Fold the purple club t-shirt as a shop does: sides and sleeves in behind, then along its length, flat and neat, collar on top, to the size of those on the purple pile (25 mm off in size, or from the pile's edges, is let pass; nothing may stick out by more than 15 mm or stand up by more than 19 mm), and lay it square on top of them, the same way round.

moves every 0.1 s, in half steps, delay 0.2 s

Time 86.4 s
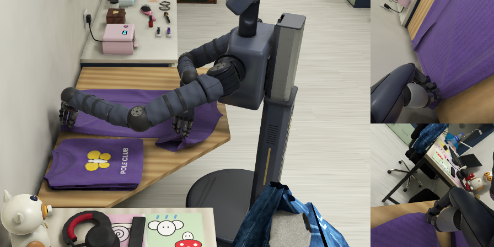C535 R505766612485598485498485401000t514542624i521547625m507552628r487546621l472549609e508743720 L385776640471596495501495400000t515460625i522447626m504449625r488453621l472451609e465727580

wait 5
R500486509496500500500e492482517 L500496504496500502500
R500474518493500499500e486464531 L500490509492500502500
R500468524493500499500e491474533 L501488511492500502500
R501470526493500499500e505500529 L501490511492502502500
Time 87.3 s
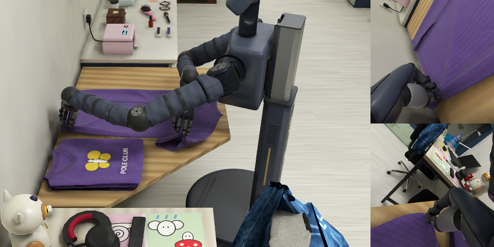C535 R505763614486597483498482402000t514542624i521547625m507552628r487546621l472549609e506739724 L385775640470595493501493400000t515460625i522447626m504449625r488453621l472451609e464726580

R500472529495500498500e509508529 L501490511494502501500
R499472531495498498500 L499490512494500501500
R500474533493498499500 L501492513492500502500
R498476534494500501500 L501492513492500502500
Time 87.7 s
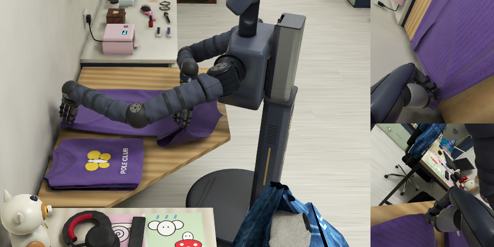C535 R505757620487597478499477403000t514542624i521547625m507552628r487546621l472549609e508739730 L385773642469594488501487401000t515460625i522447626m504449625r488453621l472451609e463724583

R498476534496500500500 L500492513492500502500
R499478536495500498500 L500492513492500502500
R500480538493500499500 L500494513493500499500
R501482539493500499500 L500492513494502501500
